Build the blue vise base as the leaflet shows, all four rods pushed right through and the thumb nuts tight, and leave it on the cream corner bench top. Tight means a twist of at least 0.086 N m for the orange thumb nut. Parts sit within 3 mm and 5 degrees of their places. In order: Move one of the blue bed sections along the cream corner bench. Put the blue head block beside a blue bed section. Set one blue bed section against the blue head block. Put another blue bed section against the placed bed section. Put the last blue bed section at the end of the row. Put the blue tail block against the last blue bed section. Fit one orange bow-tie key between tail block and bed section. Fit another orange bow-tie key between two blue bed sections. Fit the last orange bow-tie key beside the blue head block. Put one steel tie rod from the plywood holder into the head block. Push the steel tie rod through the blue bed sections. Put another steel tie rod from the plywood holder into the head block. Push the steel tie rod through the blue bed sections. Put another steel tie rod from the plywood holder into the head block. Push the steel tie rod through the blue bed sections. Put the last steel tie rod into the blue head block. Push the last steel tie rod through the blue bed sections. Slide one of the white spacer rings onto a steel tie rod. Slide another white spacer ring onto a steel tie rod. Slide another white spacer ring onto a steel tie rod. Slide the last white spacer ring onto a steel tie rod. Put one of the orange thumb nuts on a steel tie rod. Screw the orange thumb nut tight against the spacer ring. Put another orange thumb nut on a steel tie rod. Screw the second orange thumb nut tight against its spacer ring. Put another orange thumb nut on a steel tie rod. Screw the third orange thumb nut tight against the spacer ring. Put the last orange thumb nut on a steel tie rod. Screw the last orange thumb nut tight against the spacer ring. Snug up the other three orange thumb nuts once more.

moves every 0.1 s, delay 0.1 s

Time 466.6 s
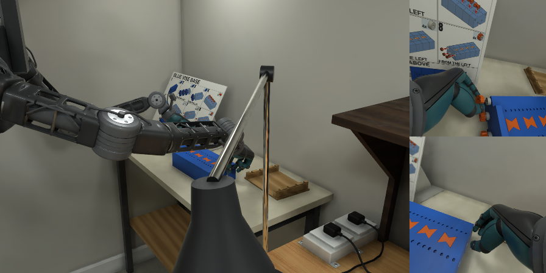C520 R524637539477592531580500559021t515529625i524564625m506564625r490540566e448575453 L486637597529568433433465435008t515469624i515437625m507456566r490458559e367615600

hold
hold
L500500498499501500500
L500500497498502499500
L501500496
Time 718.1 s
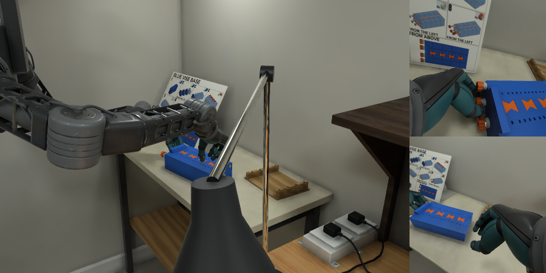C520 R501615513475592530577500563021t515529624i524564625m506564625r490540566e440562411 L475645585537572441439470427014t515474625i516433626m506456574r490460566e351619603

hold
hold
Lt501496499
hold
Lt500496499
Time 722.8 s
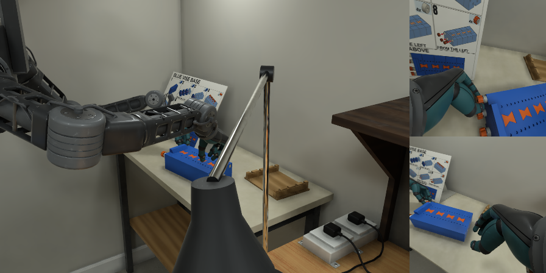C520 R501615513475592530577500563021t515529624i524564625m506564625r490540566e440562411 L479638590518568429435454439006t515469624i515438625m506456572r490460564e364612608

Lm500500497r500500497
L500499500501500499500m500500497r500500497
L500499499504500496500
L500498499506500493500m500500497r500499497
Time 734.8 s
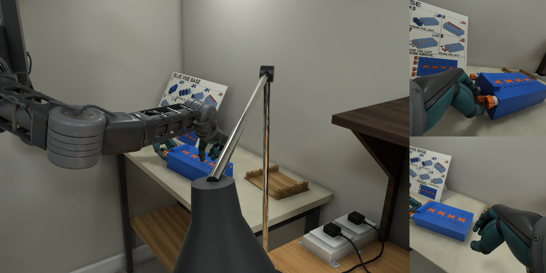C520 R501615513475592530577500563021t515529624i524564625m506564625r490540566e440562411 L468644579554567449421518441011t515472624i515435626m507457574r490460566e332623597

Lt500495500i501506500
L500500499500500499500t501496499i501505499
Lt501489497i502512496m500500498r500500498
Lt502482494i503519493m500500497r500500497
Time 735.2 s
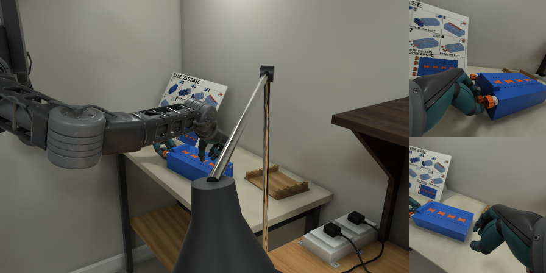C520 R501615513475592530577500563021t515529624i524564625m506564625r490540566e440562411 L468644579554567449422518441008t515470625i515437626m507457574r490460566e332623597

Lt502480493i503521492m500500497r500500497
Lt502479493m500500497r500500497
Li504521492m500500497r500500497
Lm500500497r500500497
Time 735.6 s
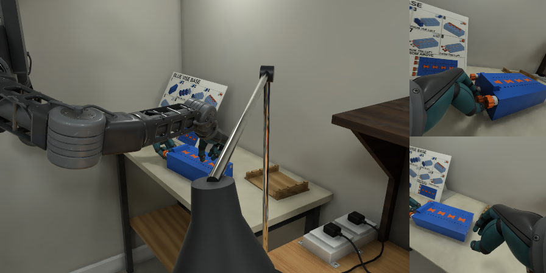C520 R501615513475592530577500563021t515529624i524564625m506564625r490540566e440562411 L468645579554567449422519441006t515468624i515438626m507457570r490460562e332623597

L500500499502500498500m500500497r500500497
L500500499506500493500
L499500498510500489500m500500497r500499497
L499500498511500488500
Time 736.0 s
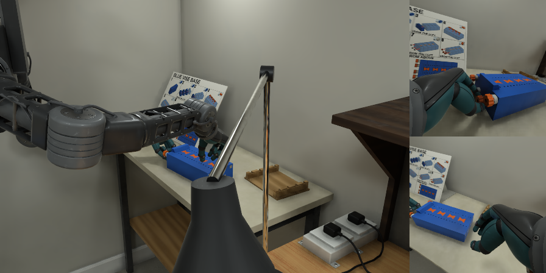C520 R501615514475592530577500563021t515529624i524564625m506564625r490540566e440562411 L468645579559566453423527442006t516468624i516438626m507457567r490460559e331624595

L500500498511500487500t501480493m500500497
L500500499510500487500m500499498r500499499
L500499498509500489500
L500500499506500493500
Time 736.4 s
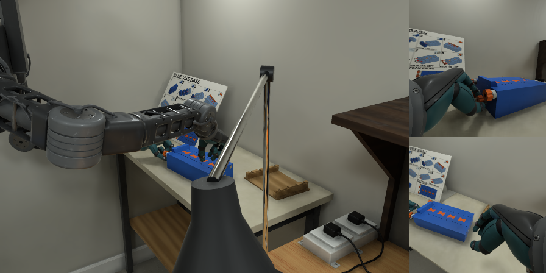C520 R501615513475592530577500563021t515529624i524564625m506564625r490540566e440562411 L468645579571560464431551448006t517468624i516438626m507456564r490458556e327626587

L500499499504500495500m500499499r500499499
L500499500504500495500
L500499500504500495500
L500499500504500496500
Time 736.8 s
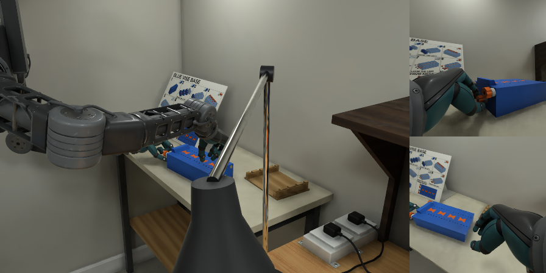C520 R501615513475592530577500563021t515529624i524564625m506564625r490540566e440562411 L468645579575558467434558451007t517468624i516438626m507455563r490457555e326626584

L500499500503500497500
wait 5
L500498500
hold
hold
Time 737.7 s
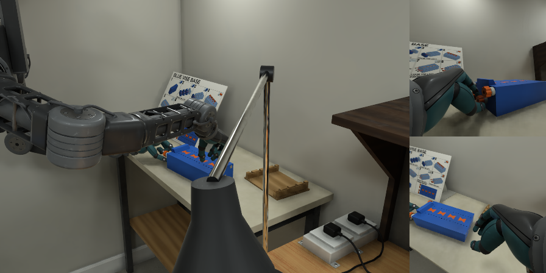C520 R501615513475592530577500563021t515529624i524564625m506564625r490540566e440562411 L468645579577556469436561453007t517468624i516438626m507455563r490457555e326626583

Lt499485495i502516494
Lt500495499i501506499
Lt500501500i500499500
Lt500503500i500497500
Lt501503500i500495500
Li500496500
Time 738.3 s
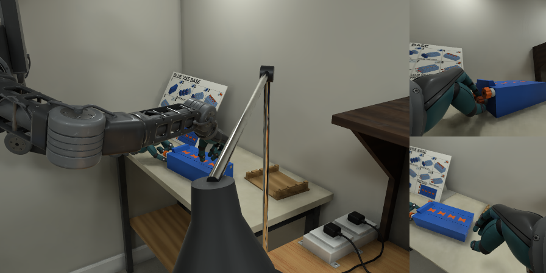C520 R501615513475592530577500563021t515529624i524564625m506564625r490540566e440562411 L468644579577556469437561453012t516472625i516436626m507455563r490457555e326626583

hold
L500501500
Lt499500500m500501505r500502505
Lt498500500i499500500m500502507r500501505
Lm499502507r500501505
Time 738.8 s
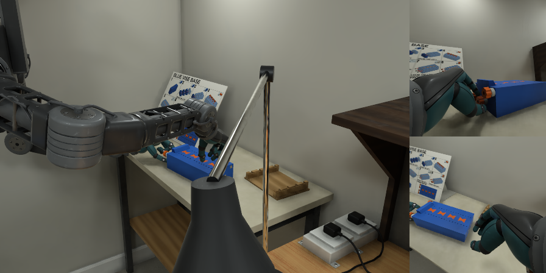C520 R501615513475592530577500563021t515529624i524564625m506564625r490540566e440562411 L468644579577556469436561453014t517473625i516433626m507456566r490459558e326626583

Lm499500506r500501506
Lm500500502
Lm500500502
Lm500500502r500500502
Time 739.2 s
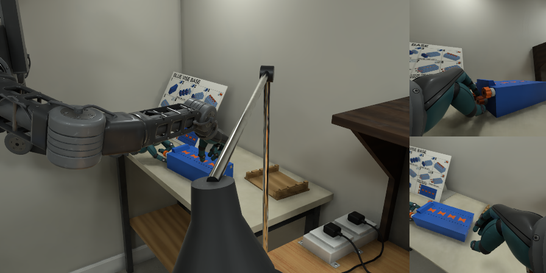C520 R501615513475592530577500563021t515529624i524564625m506564625r490540566e440562411 L468644579577556469436561453013t516473625i515433626m506457572r490460565e326626583

Lr500500501
L500501500
hold
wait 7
L501499500491500509500
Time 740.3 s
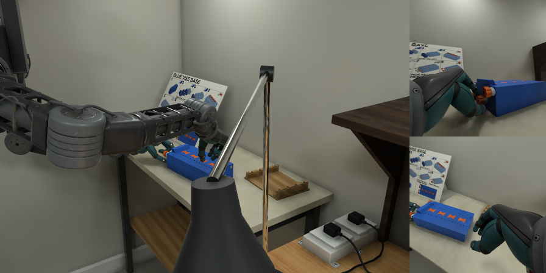C520 R501615513475592530577500563021t515529624i524564625m506564625r490540566e440562411 L468644579577556469436561453013t516473625i515433626m506457574r490460566e326626583

L502499501483500519500
L503498503479501524500
L503499503481501523500t499494500i500507500
L501499501488500514500
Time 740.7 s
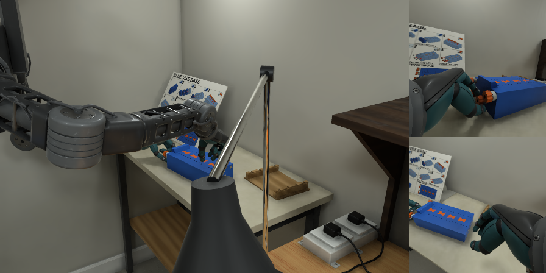C520 R501615513475592530577500563021t515529624i524564625m506564625r490540566e440562411 L468644579563564457425535443013t516473625i515433626m506457574r490460566e329625592

Lt500499499i501508499
Lt501494498i501506498
Lt501487496i502514495m500500498r500500498
Lt502479494i503519493m500500497r500500497
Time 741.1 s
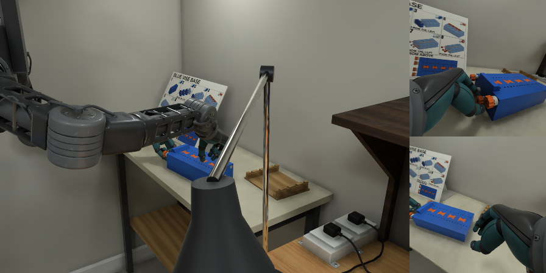C520 R501615513475592530577500563021t515529624i524564625m506564625r490540566e440562411 L468644579555566450422520440009t515471625i516437626m506457574r490460566e332623596

L500500500t502477493i503521492m500500497r500500497
Lm500500497r500500497
Lm500500497r500500497
Lt501485495i502515495m500500497r500500497
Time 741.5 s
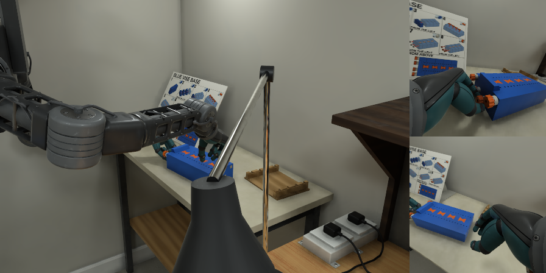C520 R501615513475592530577500563021t515529624i524564625m506564625r490540566e440562411 L468645579555566450422520441007t515469625i515438625m506457570r490460562e332623596

Lt501490497i502510497m500500497r500500497
Lm500500497r500499497
L500499501t501489497m500500497
Lm500500497r500499498
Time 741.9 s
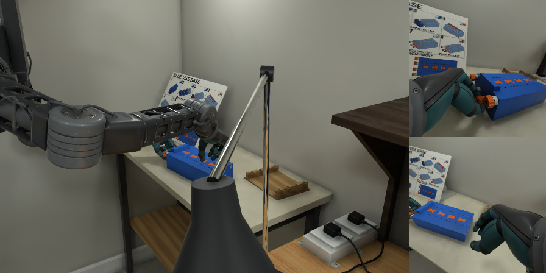C520 R501615513475592530577500563021t515529624i524564625m506564625r490540566e440562411 L468645579555566450422520441008t515470625i516438626m506456566r490459558e332623596

L500499500
hold
Lm500499499r499499499
L500499500503500497500
L499499499507501492500
